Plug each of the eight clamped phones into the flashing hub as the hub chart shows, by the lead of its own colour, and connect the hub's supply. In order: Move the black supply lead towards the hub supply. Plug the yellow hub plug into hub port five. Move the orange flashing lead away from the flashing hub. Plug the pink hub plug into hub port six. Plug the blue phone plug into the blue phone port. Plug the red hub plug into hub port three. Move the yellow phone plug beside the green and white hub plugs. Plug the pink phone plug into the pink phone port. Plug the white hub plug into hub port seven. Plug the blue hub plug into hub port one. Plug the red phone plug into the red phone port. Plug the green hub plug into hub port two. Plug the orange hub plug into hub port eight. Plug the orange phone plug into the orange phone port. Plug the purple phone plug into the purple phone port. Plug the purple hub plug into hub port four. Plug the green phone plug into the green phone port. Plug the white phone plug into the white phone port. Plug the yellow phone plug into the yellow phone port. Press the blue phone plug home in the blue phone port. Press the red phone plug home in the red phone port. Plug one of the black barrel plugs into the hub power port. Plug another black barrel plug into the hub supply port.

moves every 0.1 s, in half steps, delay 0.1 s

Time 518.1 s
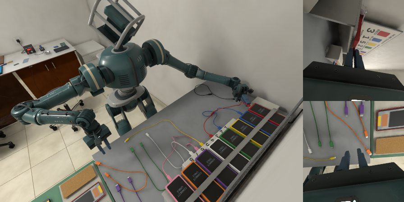C541 R424665350513598488429500430023e343610371 L619663410495499400501400500006e555655498

L501504493
L501506493
hold
L501508493
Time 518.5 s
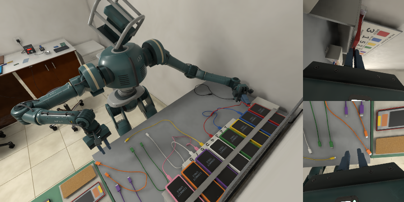C541 R424665350513598488429501430023e343610371 L619664410495498400501400501006e555655497

L502510495
L505510496
L506510498
L507510497
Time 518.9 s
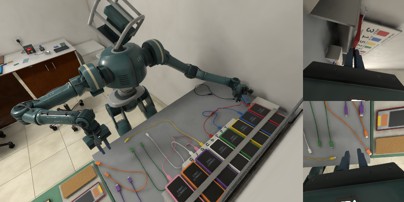C541 R424665350513598488429501430023e343610371 L619664410495498400501400502006e555655496

L508510499
L511510500
L512508502
L511508500
